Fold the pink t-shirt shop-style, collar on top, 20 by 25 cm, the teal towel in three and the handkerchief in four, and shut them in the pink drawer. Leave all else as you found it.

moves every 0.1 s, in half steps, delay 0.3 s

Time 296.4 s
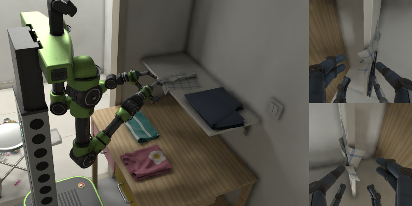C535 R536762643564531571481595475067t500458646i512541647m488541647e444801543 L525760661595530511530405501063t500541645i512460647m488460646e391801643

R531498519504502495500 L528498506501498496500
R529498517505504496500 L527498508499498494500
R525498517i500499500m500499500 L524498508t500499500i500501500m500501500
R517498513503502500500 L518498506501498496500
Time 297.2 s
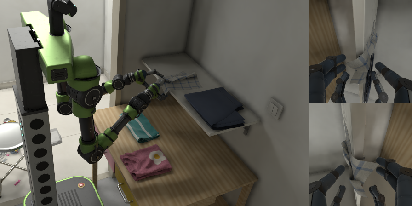C535 R546761649566527570483596480066t500458646i512541647m488541647e451801551 L535759664596526512526403502063t500540645i512461647m488461646e401801645

R494488495t500506499i500495499m500494499 L497490500t500494499
R490490493501500498500t500503500i500497500m500497500 L496492499t500497500i500503500m500503500
R488490493t500505500i500495500m500495500 L496492499t500495500i500505500m500505500
R486490492502500497500t500504500m500495500 L496494499t500496501i500505500m500505500
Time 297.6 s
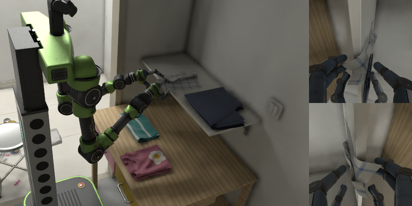C535 R546760649566525570484597481058t500462646i512537647m488537647e452801552 L535758664596525513525403502055t500536645i512464647m488464646e402801645

R484488491t500508500i500492500m500491500 L496494499501500498500t500492500i500509500m500508500
R484488491t500503500i500498500m500497500 L494494498t500497500i500503500m500502500
R486488492501498498500t500511497i500492498m500492498 Lt500489497i500509498m500509498
R491490496t500504500i500495500m500495500 Lt500495500i500505500m500505500
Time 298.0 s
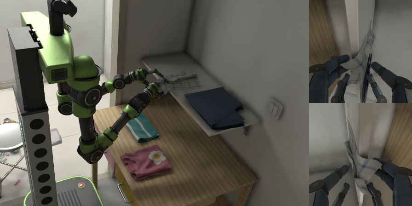C535 R545759648567524571485597481047t500468645i512532646m488531647e451801551 L535757664596524513524403502044t500531645i512469647m488469647e402801645

R495494496503500500500t500503501 L497498498
Rt500500502i500497501 Lt500499500i500501500
Rt500506498i500495499m500495498 Lt500490497i500508498m500508498
Rt500501500i500499500m500499500 Lt500498500i500502500m500502500
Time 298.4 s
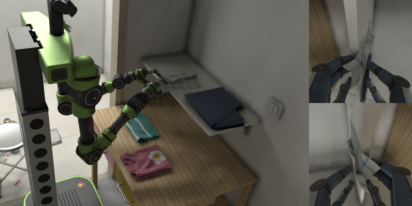C535 R543757647566523571486597482031t500477644i512525645m488524646e450801549 L534756664596523513523403501027t500521644i512477646m488477646e401801645

Lt500495499i500505499m500505499
Ri500501501m500502501 Lt500506502i500497501m500497501
hold
Lm500497501
